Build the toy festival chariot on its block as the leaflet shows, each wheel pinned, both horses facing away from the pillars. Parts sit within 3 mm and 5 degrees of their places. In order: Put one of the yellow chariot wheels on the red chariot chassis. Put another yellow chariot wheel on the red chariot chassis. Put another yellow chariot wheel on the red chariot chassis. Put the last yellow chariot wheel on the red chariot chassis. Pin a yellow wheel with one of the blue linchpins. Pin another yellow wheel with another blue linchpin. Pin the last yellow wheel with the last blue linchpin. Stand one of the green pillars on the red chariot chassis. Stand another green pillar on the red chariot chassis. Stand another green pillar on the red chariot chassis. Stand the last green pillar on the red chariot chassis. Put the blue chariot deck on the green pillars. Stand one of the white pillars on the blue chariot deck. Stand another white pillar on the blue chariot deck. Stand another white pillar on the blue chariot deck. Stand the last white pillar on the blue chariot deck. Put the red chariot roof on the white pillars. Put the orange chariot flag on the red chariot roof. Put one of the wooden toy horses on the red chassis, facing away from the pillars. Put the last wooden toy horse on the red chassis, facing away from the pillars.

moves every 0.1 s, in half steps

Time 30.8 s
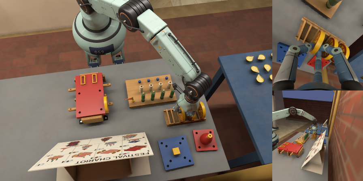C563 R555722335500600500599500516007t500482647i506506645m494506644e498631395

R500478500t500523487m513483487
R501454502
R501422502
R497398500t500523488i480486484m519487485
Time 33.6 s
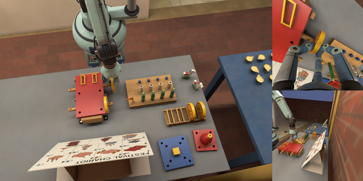C563 R469720374500600500599500515007t500483647i505507644m495507644e454584420

R499500498500500503500
R498500497498500507500
R493500498499500506500
R486500498
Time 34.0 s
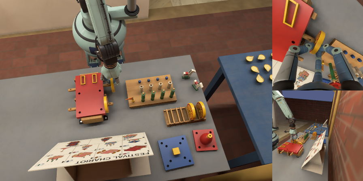C563 R469720374496600499599504515007t500483647i505507644m495507644e455584420

R478500497501500502500
R469500496
R466500496
R468500494
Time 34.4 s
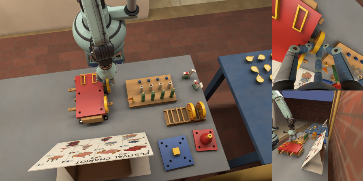C563 R462720373496600499599504515007t500483647i505507644m495507644e452584419

R475500497
R483500498498500501500
R492500499
hold
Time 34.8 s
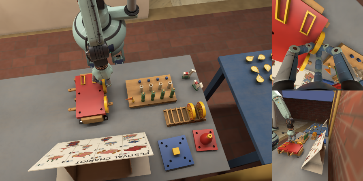C563 R458720373496600499599504515007t500483647i505507644m495507644e451584419

hold
Rt500517491i485488488m514489489
Rt500506498i494496497m505496497
Rt500499500i501501500m499501500
Rt500497500i503502500m497502500
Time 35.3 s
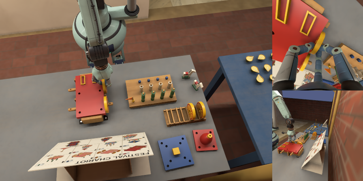C563 R458720373496600499599505515008t500482647i506507645m494507644e451583419

Rt500495500i504502500m496502500
Rt500493499i510504500m491503501
Rt500496499i510503501m490503502
Rt500500499i509502501m491502502
